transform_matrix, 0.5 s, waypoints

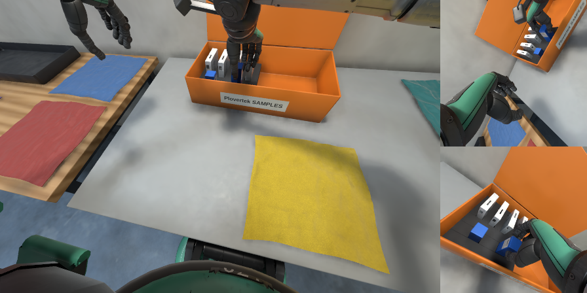R 599 65 105, 0 0 -100, 100 -9 0, 26, tips 16 28 124, 22 68 125, 4 69 125, -13 64 121, -28 66 109. L 489 332 209, 10 23 -97, -90 43 1, 45, tips 15 -17 124, 21 -77 126, 4 -77 126, -13 -78 122, -27 -79 110. Base. Head 12 44. Camera 190 17 360, 49 15 -86, 20 -98 -6
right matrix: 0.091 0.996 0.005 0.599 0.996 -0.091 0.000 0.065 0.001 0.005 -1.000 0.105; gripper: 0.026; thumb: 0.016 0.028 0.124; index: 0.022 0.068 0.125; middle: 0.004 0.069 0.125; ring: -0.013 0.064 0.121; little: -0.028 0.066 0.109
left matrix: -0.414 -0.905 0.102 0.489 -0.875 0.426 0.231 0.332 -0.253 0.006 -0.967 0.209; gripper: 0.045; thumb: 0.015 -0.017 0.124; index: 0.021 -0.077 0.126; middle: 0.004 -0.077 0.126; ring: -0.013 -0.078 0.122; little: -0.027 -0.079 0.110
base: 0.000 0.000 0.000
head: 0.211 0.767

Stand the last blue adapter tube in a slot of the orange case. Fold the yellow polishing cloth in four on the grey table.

right matrix: 0.091 0.996 0.006 0.600 0.996 -0.091 0.001 0.063 0.001 0.006 -1.000 0.104; gripper: 0.011; thumb: 0.017 0.041 0.121; index: 0.021 0.059 0.123; middle: 0.004 0.064 0.123
left matrix: -0.414 -0.905 0.102 0.489 -0.874 0.426 0.231 0.332 -0.253 0.006 -0.967 0.209; middle: 0.004 -0.077 0.125; ring: -0.013 -0.077 0.122; little: -0.027 -0.078 0.110
